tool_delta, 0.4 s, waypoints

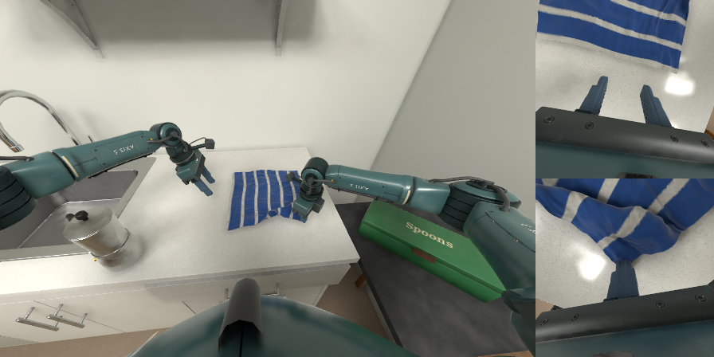R 124 507 371, -1 100 1, 61 0 79, 0. L -198 421 441, 35 94 4, 9 1 -100, 50. Base. Head -6 41. Camera 1431, 0 66 75, 100 0 0

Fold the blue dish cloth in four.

R465501501500500470500 L500500500 B500500500
